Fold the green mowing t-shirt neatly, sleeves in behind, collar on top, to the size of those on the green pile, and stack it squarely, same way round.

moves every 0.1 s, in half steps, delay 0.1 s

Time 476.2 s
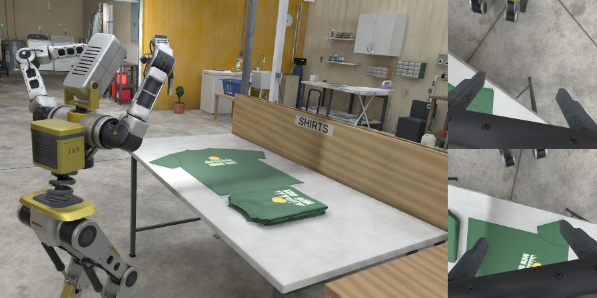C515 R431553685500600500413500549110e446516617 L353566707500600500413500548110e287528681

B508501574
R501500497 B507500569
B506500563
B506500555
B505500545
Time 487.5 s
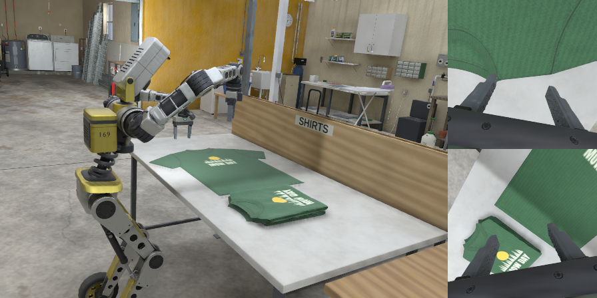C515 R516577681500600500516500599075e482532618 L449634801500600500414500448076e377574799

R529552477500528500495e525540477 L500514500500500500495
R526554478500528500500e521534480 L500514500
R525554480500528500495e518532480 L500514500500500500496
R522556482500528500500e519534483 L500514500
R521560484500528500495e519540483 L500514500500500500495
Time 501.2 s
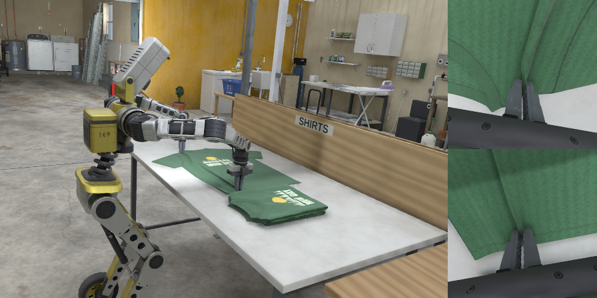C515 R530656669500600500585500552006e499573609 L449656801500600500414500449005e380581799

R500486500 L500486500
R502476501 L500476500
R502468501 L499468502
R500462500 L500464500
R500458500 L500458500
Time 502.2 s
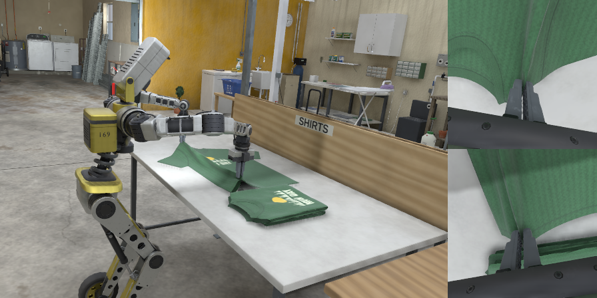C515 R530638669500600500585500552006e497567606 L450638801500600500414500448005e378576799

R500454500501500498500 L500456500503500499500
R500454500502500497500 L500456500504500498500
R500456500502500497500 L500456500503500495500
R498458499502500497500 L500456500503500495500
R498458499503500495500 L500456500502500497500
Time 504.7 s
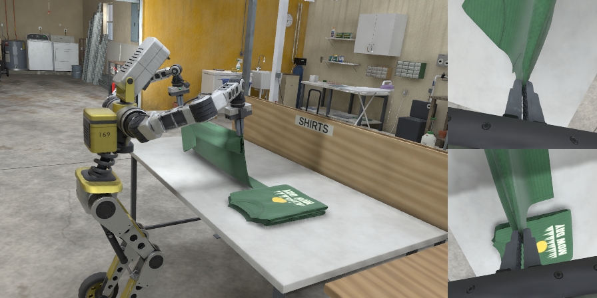C515 R526589667517598510584480551006e488551597 L446589799516598510416519450004e370562797

hold
R500500500
hold
hold
hold
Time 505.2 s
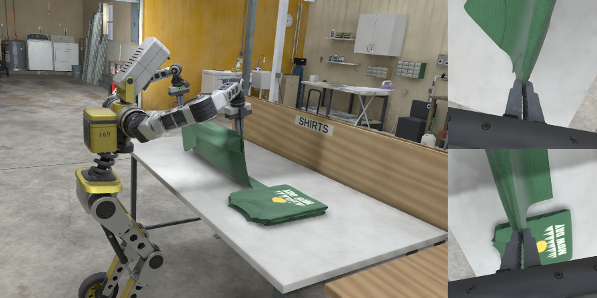C515 R526589666517598510584480551006e488551597 L446589799517598510416520450004e370562797

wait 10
R500496500 L500496500
R498492499501500498500 L498492499
R497484498502500497500 L497484498502500497500e495490497
R496478495502500497500 L495478497
R496470495503500495500e490486494 L495470497505500496500
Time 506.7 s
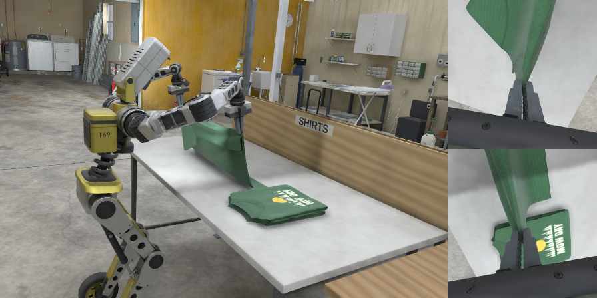C515 R526586666518598511583479551006e488551597 L446586799519598511416521450004e369561796

R495466497503500495500 L495466497506500494500
R493462496504500493500 L493460496504500493500
R491458495504500493500 L490458497504500493500
R491454495505500491500 L491454495504500493500
R491454495505500491500 L491454495504500493500
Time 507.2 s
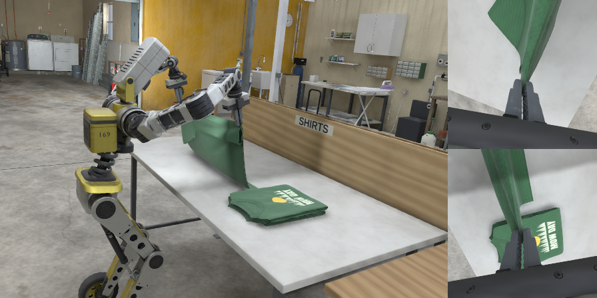C515 R524577665524596515582472550006e485548595 L444577798524596515418528451004e368558796

R492454493505500491500 L491454495505500491500
R492454493504500493500 L491454495505500491500
R490454494504500493500 L490454494505500491500
R489454496502500492500 L491454492504500493500
R491454495505500491500 L490456494506500494500
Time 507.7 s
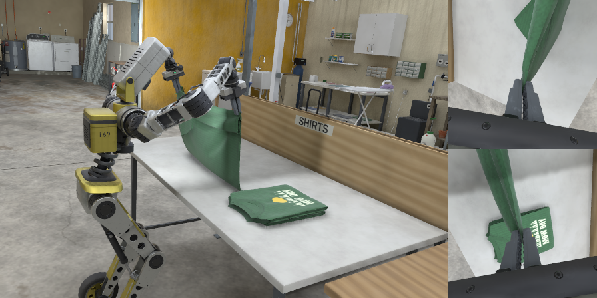C515 R522564664530593519580464549006e483546593 L441564796531593518420536452004e366556795

R491456495505500491500 L491456495507500492500
R491456492505502491500e485484494 L491456495505500491500e491482492
R490456494505500491500 L490456494505500491500
R490456494505500491500 L488456493505500491500
R490456494505500491500 L490456494505500491500e492482491
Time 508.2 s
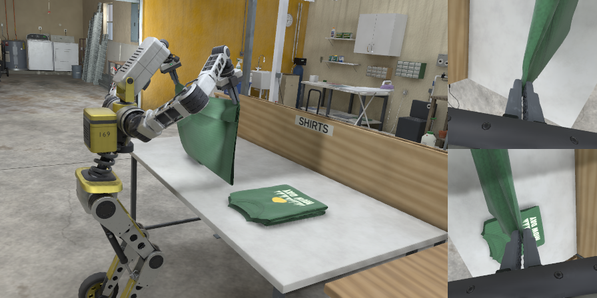C515 R519553662538590523577456547005e479542592 L439553795538590523423544454004e365551793

R490456494505500491500 L490456494505500491500e486478488
R488456493506500490500 L490456494506500490500e488480489
R491456492506500490500 L490456494506500490500
R491456492505500491500 L490456494506498490500
R490458494505500491500 L488456493505498491500
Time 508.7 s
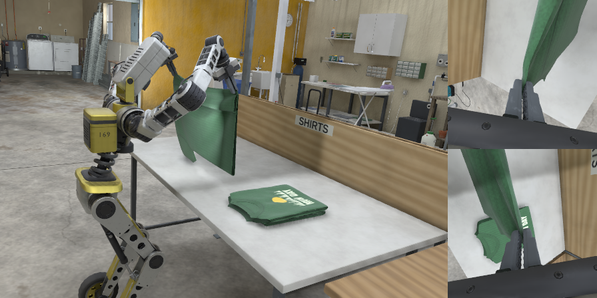C515 R516541660545585528572447544005e477540591 L436541793545585527427553457004e363547790

R488458493506500490500 L488458493507500492500
R488456493506500490500 L488458493508500491500
R488458493505500491500 L488458493506500490500
R488460493505500491500 L488458493505500491500
R488460493505500491500e483486497 L490460494505500491500
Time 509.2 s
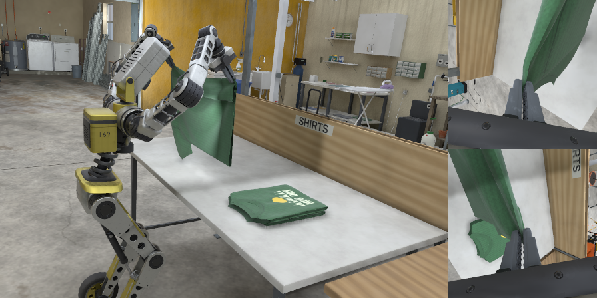C515 R513530659552579532568439541005e474537591 L433530791552579531432561459004e362543788

R491464492505500491500 L490464494505500491500
R490468494505500491500 L490468494505500491500
R491474495504500493500 L491472495504500493500
R493478496503502495500 L493478496503500495500
R497484498 L495484497
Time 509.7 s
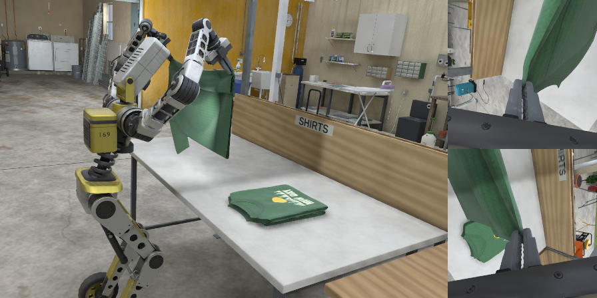C515 R511521657557574535563433539005e471534590 L430521790558574534436567462004e362540786

R497490498501500498500 L498490499503500499500
L500496500
R501498498
hold
hold
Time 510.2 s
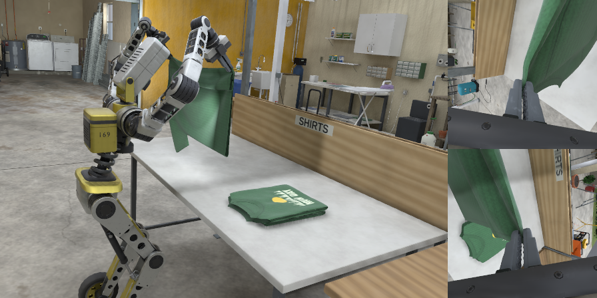C515 R510519657558573535563432538005e470534591 L430519789558573535437568463004e362539786

hold
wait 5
R500502500 L500502500
R500506500 L500506500
R500514500 L500512500
R502520501499500502500 L502518501497500501500
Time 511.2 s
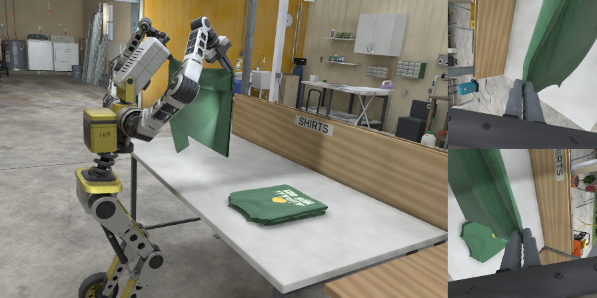C515 R510520657558573535563432538005e471534591 L430520789558573535437568463004e362540786

R503524502498500503500 L503524502496500502500
R507526504498500503500 L507528504498500503500
R510530506498500503500 L509530508498500503500
R515530506498500503500 L513530510498500503500
R519530511498500503500 L518530513498500503500e495508504
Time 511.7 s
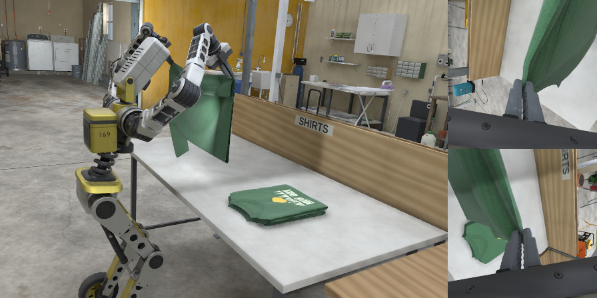C515 R512527658556575534565434539005e472537589 L432527790556575534435566461004e361543788

R524530514498500503500 L524530514498500503500e502506504
R528528516498500503500 L528528516498500503500e509506505
R529526517497500505500 L531528518497500505500
R530526520 L529526517
R528528519498500503500 L528526519498500503500
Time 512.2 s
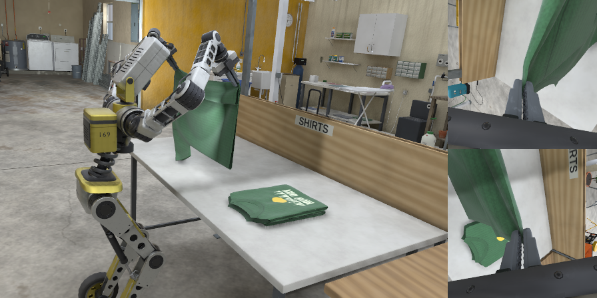C515 R519535662553578532567438541005e476539591 L439535795553578532433562460004e362545789

R528528516496500502500 L527528518498500503500
R528526516498500503500 L528526516498500503500
R528526516498500503500e507500511 L528526516498500503500
R528526516498500503500e506498513 L528526516498500503500
R528526516498500503500 L527526518498500503500
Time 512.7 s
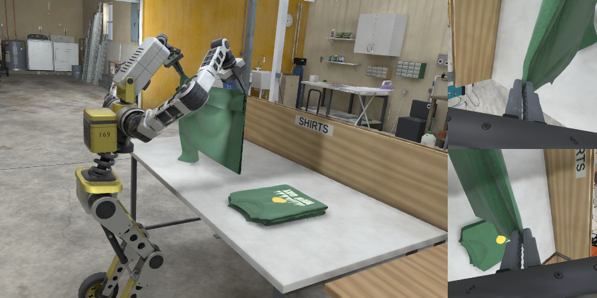C515 R526542666550581531569441542005e479540594 L446542799551581530431559458004e366547791

R529526517498500503500 L527526518498500503500
R529526517498500503500 L529526517498500503500
R529526517498500503500 L529526517500500504500
R528524516498500503500 L529526517500500504500
R528526516498500503500 L527526518498500503500
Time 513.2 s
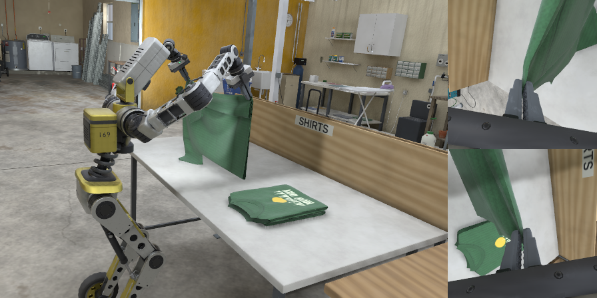C515 R534549671547583529571445543005e482540598 L454549804547583529428555458004e371548791

R529526517498500503500 L527524518498498503500
R528526519498500503500 L529526517498500503500
R529526517498500503500 L529526517498500503500
R529526517498500503500 L528526519498500503500
R529526517496500502500 L529526517498500503500
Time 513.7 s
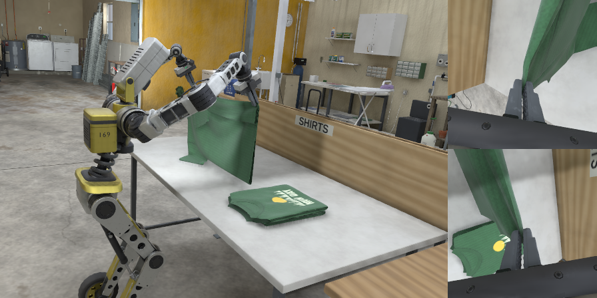C515 R542556676544586527573448544005e486542604 L461556808544585527427552456004e376549792

R529526517496500502500 L529528517498500503500
R528526519 L529526517498500503500
R529528517499502502500 L528526519
R529528517499500502500 L529528517499500502500e520500498
R531526518499500502500 L530528520
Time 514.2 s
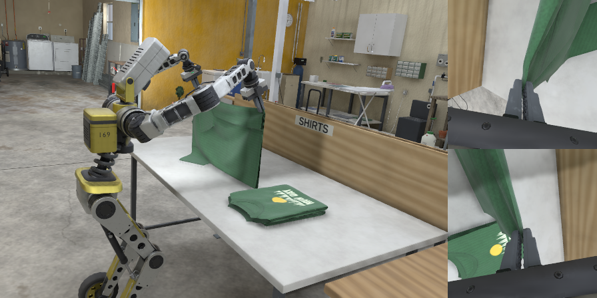C515 R550564681542587525575451545005e489543611 L469564813542587525425549455004e383551792

R531528518499500502500 L528528519499500502500
R529528517499500502500 L529530517
R531528518499500502500 L531528518499500502500
R531528518499500502500 L531528518499500502500
R530530520499500502500 L530528520499500502500
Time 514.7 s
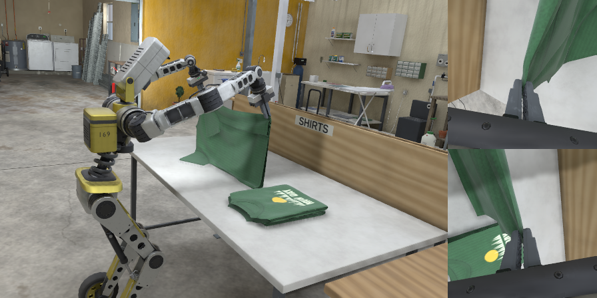C515 R558571685540588524575453546005e492546618 L477571818540588524424547455004e390552791

R528528519499500502500 L528528519499500502500
R529526517 L529528517499500502500
R528526516499500502500 L528526516499500502500
R526524515 L526524515
R524522514499500502500 L524522514
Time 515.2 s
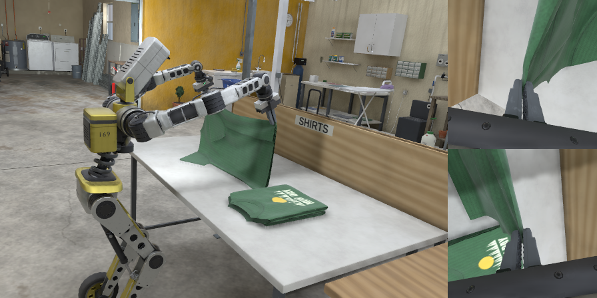C515 R565579690538590523576455547005e495550628 L485579823538590523423545454004e399554789

R519518511 L519518511501500503500
R515514511 L516514509
R510510506 L510510506
R507506504 L506506506
hold
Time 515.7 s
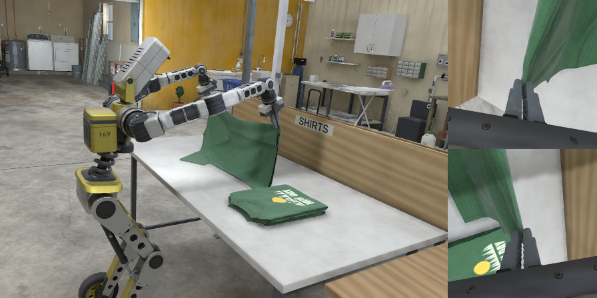C515 R570583693537590523577456547005e496553635 L490583825537590523423544454004e406556786

hold
hold
hold
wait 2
L497498501
hold
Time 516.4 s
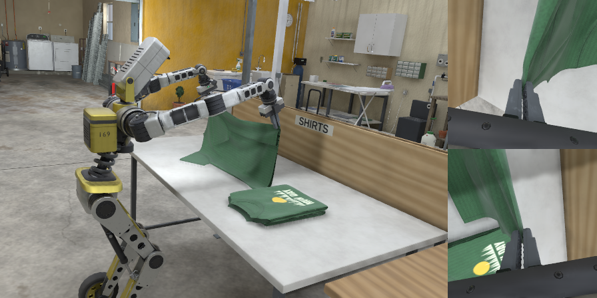C515 R570583693537590523577456547005e496553635 L490583825537590523423544454004e406556786

hold
hold
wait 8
R498500499499500502500 L498500499
R497502498 L497502498
R491506495 L491506495499498502500
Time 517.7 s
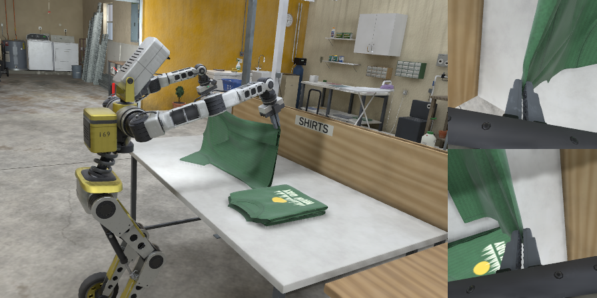C515 R570583693537590523577456547005e496553635 L489583825537590523423544454004e406556786

R489508491497502501500 L488508493
R485510489 L484510491499500502500
R484512488498500503500 L480512491498500503500
R482516487 L477516487498500503500
R480518486498500503500e497494473 L477516487498500503500
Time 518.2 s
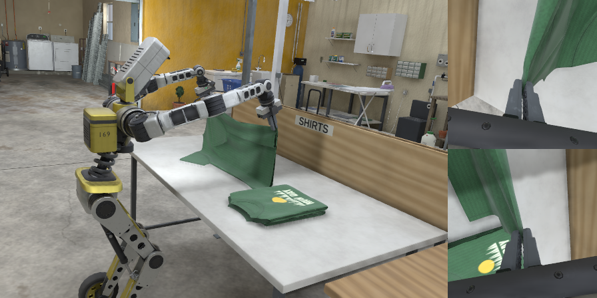C515 R567586691536591521578458547005e496553630 L486586823536591522422542453004e401557789

R476518486498500503500 L475518488498500503500
R476518486498500503500 L476518486498500503500
R477520484498500503500 L476520486498500503500
R478520485498500503500 L476520486498500503500
R477520487498500503500 L474520485496500502500
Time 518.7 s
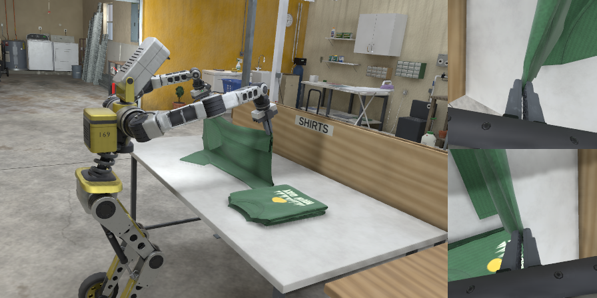C515 R561591687533592520579461548005e496553622 L480590820533592521421539453004e394559792

R477520487498500503500 L474520485
R476520486498500503500 L476520486498500503500
R477522484498500503500 L476520486
R478522485 L477520484498500503500
R477522487498500503500 L474522485498500503500
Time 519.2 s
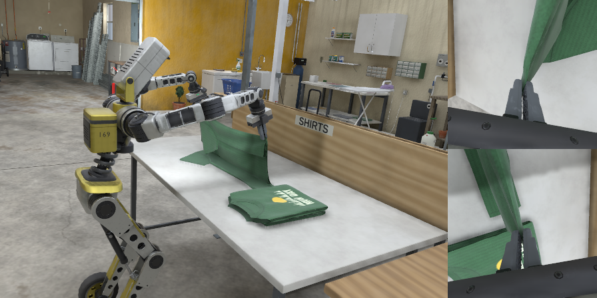C515 R555596684531593518580464548005e496554616 L473596816531593519420536452004e387562795

R477524487 L474524485
R476526486 L476524486
R477526484 L476526486
R477526484 L474526485e472506505
R476528486 L474528485499500502500e470506504
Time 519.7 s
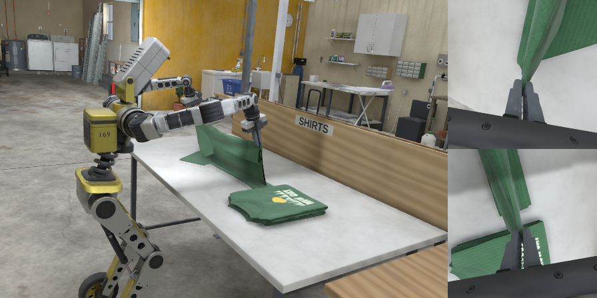C515 R549603680530594518580465549005e495556609 L467602812530594518420535452004e380565797

R476528486 L474528485
R476528486 L476528486
R477530484 L476528486
R478530485 L474530485
R477528487 L476530486
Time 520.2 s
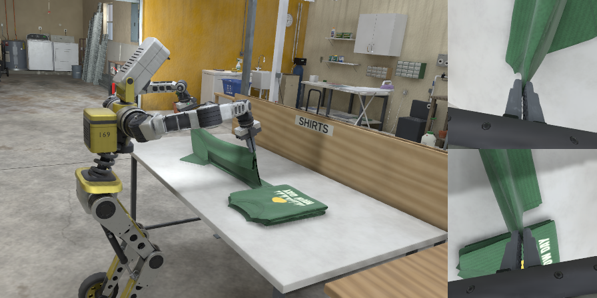C515 R542610676530594518580465549005e493559602 L460610808529594518419534452004e373567798

R477526487 L477528487
R477528487 L477526487
R480528486501500498500 L477526487501500498500
R480526486 L477528487
R480526486501500498500e492506482 L477528487501500498500
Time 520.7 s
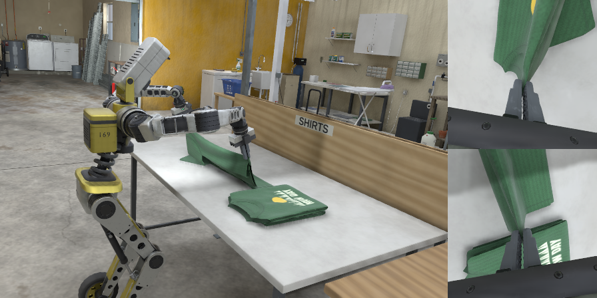C515 R537618673530594518580465549005e492562596 L454617804530594518420535452004e366571798

R479526488501500498500 L479526488501500498500
R481524489 L479526488501500498500
R479526488501500498500 L479526488501500498500
R481526489 L481526489
R481524489501500498500 L481524489501500498500
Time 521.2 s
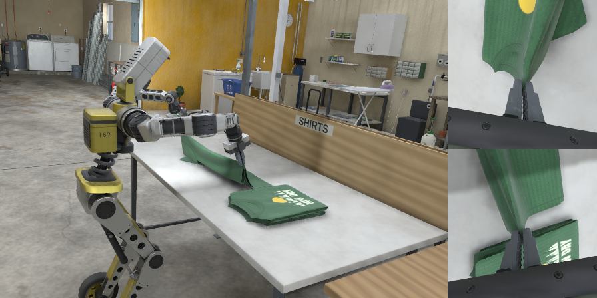C515 R531625669532593519579463548005e490565591 L448624801531593519420537452004e359574798

R483522490 L483524490501500498500
R484520491501500498500 L484522491
R489518491 L486518492
R491514492 L490514494501500498500
R493510496 L493508496
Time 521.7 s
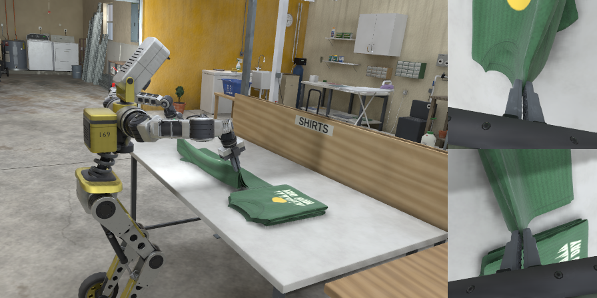C515 R527631667533592520579461548005e488568588 L444630798533592520421538452004e355577797

R497506498 L495506497
R498502499
hold
hold
hold
